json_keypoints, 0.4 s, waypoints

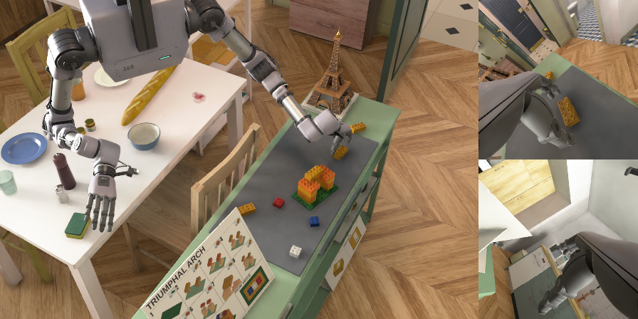R 454 -291 1103, 54 -45 -71, 79 -1 61, 96, tips 15 -12 123, 26 105 124, 5 106 125, -16 106 122, -40 102 103. L 288 644 859, 0 -1 -100, 43 -90 0, 81, tips 15 1 124, 25 -94 125, 5 -95 125, -11 -40 66, -27 -38 59. Base. Camera 1493 -301 2356, -63 27 -72, 42 91 -3
{"right": {"points": [388.8, -237.1, 1188.9, 407.6, -290.5, 1068.3, 499.7, -291.4, 1138.7], "thumb": [15.0, -12.0, 123.1], "index": [25.9, 105.4, 124.4], "middle": [5.0, 106.3, 125.3], "ring": [-16.1, 106.2, 121.7], "little": [-39.7, 102.0, 103.2]}, "left": {"points": [288.3, 644.9, 978.8, 309.7, 598.7, 858.9, 265.9, 689.7, 858.6], "thumb": [14.5, 1.4, 123.8], "index": [24.8, -94.4, 125.3], "middle": [5.0, -94.8, 125.1], "ring": [-11.3, -40.0, 65.9], "little": [-27.1, -37.7, 59.2]}, "base": [0.0, 0.0, 0.000]}

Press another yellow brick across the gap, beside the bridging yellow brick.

{"right": {"points": [388.9, -237.1, 1188.8, 407.7, -290.6, 1068.2, 499.8, -291.6, 1138.7]}, "left": {"points": [279.3, 658.6, 957.7, 302.0, 613.2, 837.9, 257.4, 703.8, 837.6], "thumb": [14.6, 1.3, 123.8], "index": [24.9, -94.2, 125.3], "middle": [5.0, -94.9, 125.2], "ring": [-11.4, -39.9, 65.9], "little": [-27.2, -37.2, 59.0]}, "base": [0.0, -0.2, 0.000]}
